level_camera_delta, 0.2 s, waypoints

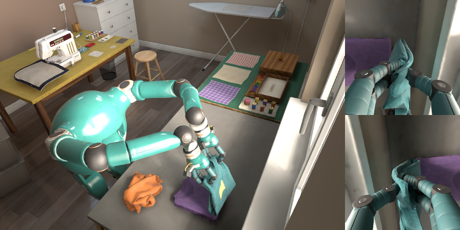R 101 822 594, 40 89 -23, -77 46 45, 0, tips 0 -7 143, 12 10 145, -12 10 146. L 150 819 700, 40 88 -24, 76 -47 -44, 0, tips 0 7 143, 12 -9 145, -12 -8 145. Base. Camera 1066, -3 62 78, 100 5 0

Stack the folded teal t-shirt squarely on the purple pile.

R504516498498500497500t500515492i500485493m500486494 L504517497498500497500t500485492i500515493m500513494 B500500500
